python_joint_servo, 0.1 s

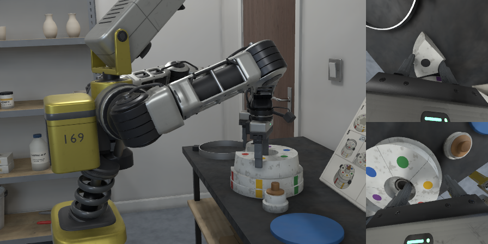R joints 111 4 -118 79 -63 70 -75, 468 11 106, 0 0 -100, -66 -75 0, 83. L joints 99 27 -118 51 110 -79 69, 588 270 78, -3 4 -100, 76 -65 -5, 60. Torso joints 425. Base. Camera -132 -1025 464, 32 93 -20, 94 -33 -4
right.servo_j([1.930, 0.076, -2.065, 1.370, -1.098, 1.222, -1.302])
right.gripper.move(0.083)
left.servo_j([1.729, 0.467, -2.057, 0.891, 1.922, -1.387, 1.209])
left.gripper.move(0.060)
torso.move(0.425)
base.move(0.000, 0.000, 0.000)

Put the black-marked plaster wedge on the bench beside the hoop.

left.servo_j([1.730, 0.471, -2.059, 0.903, 1.918, -1.377, 1.216])
left.gripper.move(0.048)
